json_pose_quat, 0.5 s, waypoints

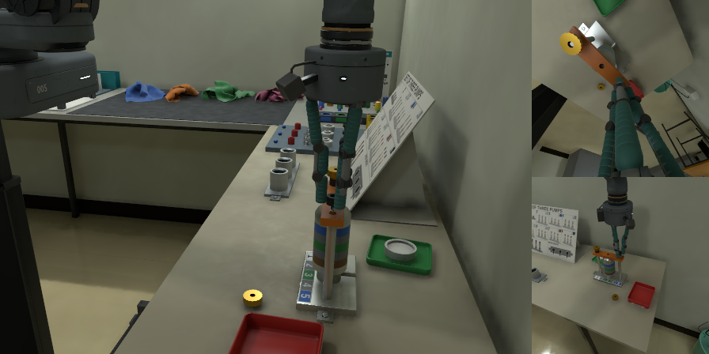R 650 -109 183, -1 0 -100, 100 1 -1, 19. Base. Camera 658 -694 429, -17 92 -36, 98 18 1
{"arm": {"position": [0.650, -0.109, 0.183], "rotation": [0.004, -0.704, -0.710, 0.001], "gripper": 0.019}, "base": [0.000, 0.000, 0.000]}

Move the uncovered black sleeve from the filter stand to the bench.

{"arm": {"position": [0.612, -0.089, 0.189], "rotation": [0.004, -0.867, -0.499, 0.002], "gripper": 0.012}}
